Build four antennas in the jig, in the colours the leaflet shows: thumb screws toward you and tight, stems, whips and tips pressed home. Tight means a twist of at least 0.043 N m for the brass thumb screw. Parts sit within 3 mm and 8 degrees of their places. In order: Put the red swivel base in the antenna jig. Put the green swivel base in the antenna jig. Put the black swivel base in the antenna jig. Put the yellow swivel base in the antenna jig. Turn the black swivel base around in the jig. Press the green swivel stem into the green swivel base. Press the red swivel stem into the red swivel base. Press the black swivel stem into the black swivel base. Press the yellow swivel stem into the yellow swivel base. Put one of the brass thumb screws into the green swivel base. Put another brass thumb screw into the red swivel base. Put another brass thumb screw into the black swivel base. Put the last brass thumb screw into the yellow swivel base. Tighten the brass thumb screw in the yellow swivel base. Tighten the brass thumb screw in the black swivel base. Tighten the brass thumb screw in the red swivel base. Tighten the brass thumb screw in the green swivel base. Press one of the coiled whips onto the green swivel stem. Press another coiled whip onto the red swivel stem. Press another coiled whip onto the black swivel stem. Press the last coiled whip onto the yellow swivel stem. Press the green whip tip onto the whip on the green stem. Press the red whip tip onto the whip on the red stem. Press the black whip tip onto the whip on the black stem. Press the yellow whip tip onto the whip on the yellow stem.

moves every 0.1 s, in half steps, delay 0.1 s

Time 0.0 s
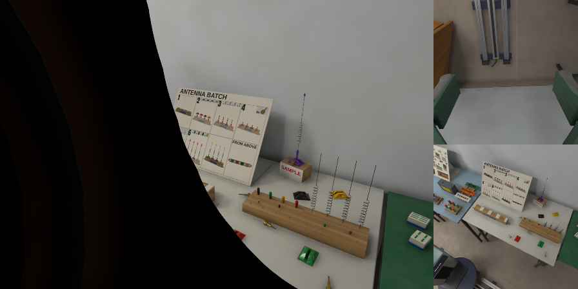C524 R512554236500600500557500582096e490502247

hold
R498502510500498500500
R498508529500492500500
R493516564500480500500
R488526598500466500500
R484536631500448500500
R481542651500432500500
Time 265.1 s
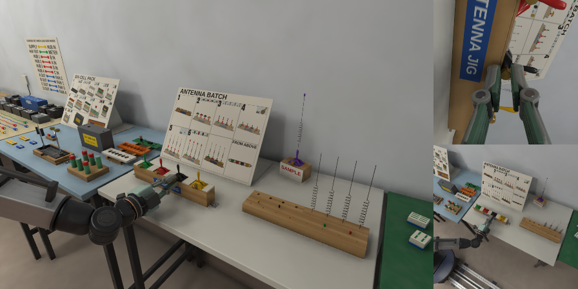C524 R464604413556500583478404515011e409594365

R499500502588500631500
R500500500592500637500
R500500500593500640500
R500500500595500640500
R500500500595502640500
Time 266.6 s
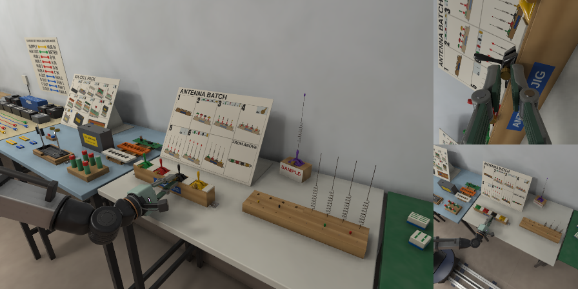C524 R463604413556500583516598490010e409594365

R500500500
R500498500501500503500
R500500500474500462500
R500500500445500421500
R500500500422500386500
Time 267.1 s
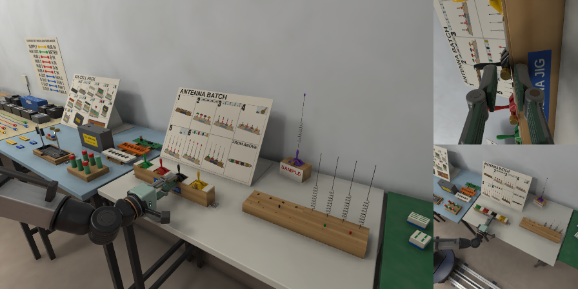C524 R463604413556500583494600504019e409594365

R500500500412500369500
R500500500406500362500
R500500500405500360500
R500500500405500360500
R500500500405500360500
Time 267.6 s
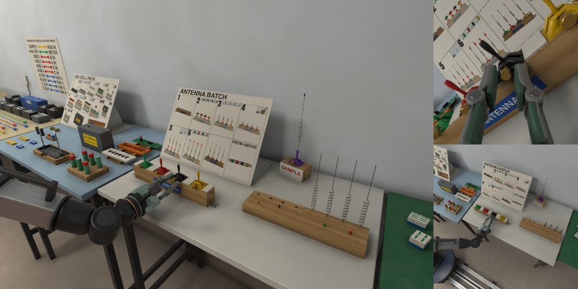C524 R463604413556500583566561455019e409594365

R500500500407500360500
R500500500407500360500
R500500500405500360500
R500500500404500361500
R500500500404500361500
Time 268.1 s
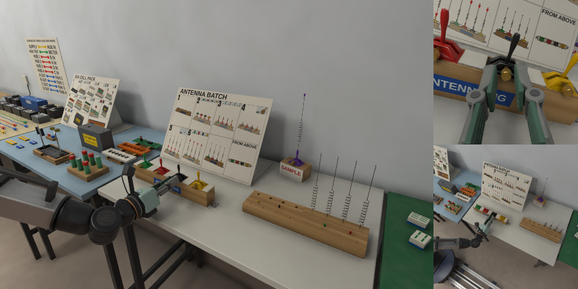C524 R463604413556500583569445453019e409594365

R500500500404500361500
R500500500405500360500
R500500500411500366489
R500500500434500401500
R500500500461500442500
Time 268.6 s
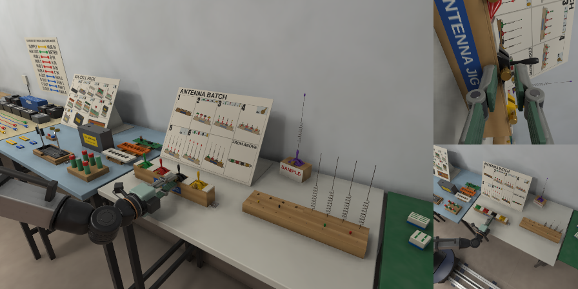C524 R463604413556500583491401506015e409594365

hold
R500500500498500499500
R500500500526500538496
R500500500554500581500
R500500500578500614500
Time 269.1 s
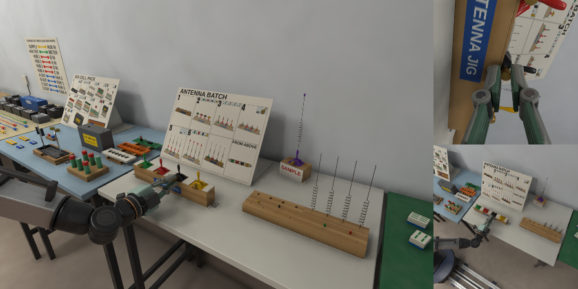C524 R463604413556500583478404515010e409594365

R500500500588500631500
R500500500592500637500
R500500500594500638500
R500502500595500640500
R500502500595500640500
